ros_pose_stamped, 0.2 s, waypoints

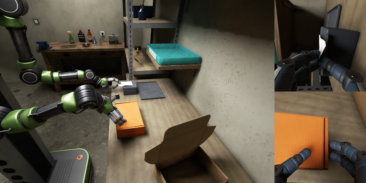R 583 -128 125, 61 -5 -79, 15 -97 18, 34, tips 0 -26 145, 12 26 147, -12 25 146. L 570 313 87, 99 3 -11, -11 -1 -99, 0, tips 0 6 145, 12 -8 146, -12 -6 147. Base. Camera 594 -601 599, 12 83 -55, 99 -13 1
right_pose: {position: {x: 0.5833, y: -0.1280, z: 0.1249}, orientation: {x: 0.940, y: 0.101, z: 0.319, w: 0.062}}
right_gripper: {position: 0.0344}
right_thumb: {thumb_x: 0.0000, thumb_y: -0.0261, thumb_z: 0.1451}
right_index: {index_x: 0.0115, index_y: 0.0256, index_z: 0.1466}
right_middle: {middle_x: -0.0115, middle_y: 0.0251, middle_z: 0.1463}
left_pose: {position: {x: 0.5700, y: 0.3127, z: 0.0870}, orientation: {x: -0.534, y: 0.519, z: -0.466, w: 0.478}}
left_gripper: {position: 0.0000}
left_thumb: {thumb_x: 0.0000, thumb_y: 0.0058, thumb_z: 0.1450}
left_index: {index_x: 0.0115, index_y: -0.0077, index_z: 0.1462}
left_middle: {middle_x: -0.0115, middle_y: -0.0059, middle_z: 0.1468}
base: {forward: 0.0000, left: 0.0000, turn_left: 0.000}

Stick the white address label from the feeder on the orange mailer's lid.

right_pose: {position: {x: 0.6127, y: -0.1357, z: 0.1377}, orientation: {x: 0.964, y: 0.067, z: 0.257, w: -0.001}}
right_gripper: {position: 0.0342}
right_thumb: {thumb_x: 0.0000, thumb_y: -0.0264, thumb_z: 0.1452}
right_index: {index_x: 0.0115, index_y: 0.0255, index_z: 0.1467}
right_middle: {middle_x: -0.0115, middle_y: 0.0250, middle_z: 0.1464}
left_pose: {position: {x: 0.5575, y: 0.3121, z: 0.1221}, orientation: {x: -0.542, y: 0.527, z: -0.457, w: 0.468}}
left_thumb: {thumb_x: 0.0000, thumb_y: -0.0022, thumb_z: 0.1414}
left_index: {index_x: 0.0115, index_y: -0.0027, index_z: 0.1441}
left_middle: {middle_x: -0.0115, middle_y: 0.0014, middle_z: 0.1436}
base: {forward: -0.0002, left: -0.0001, turn_left: 0.000}
